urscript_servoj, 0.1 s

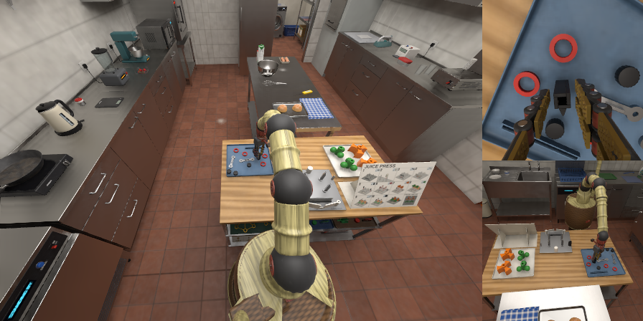R joints 24 51 20 61 0 48 -33, 711 -295 881, 0 0 -100, -16 99 0, 35. Torso joints 306. Base. Camera 51 155 1792, 57 -26 -78, -42 -91 0
servoj([0.4106, 0.8980, 0.3426, 1.0640, -0.0003, 0.8307, -0.5706])
rq_move(187)
set_torso([0.306])
set_base([0.000, 0.000, 0.0000])

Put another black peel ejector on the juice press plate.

servoj([0.4113, 0.9019, 0.3439, 1.0622, -0.0002, 0.8241, -0.5717])
set_base([0.000, 0.000, 0.0001])
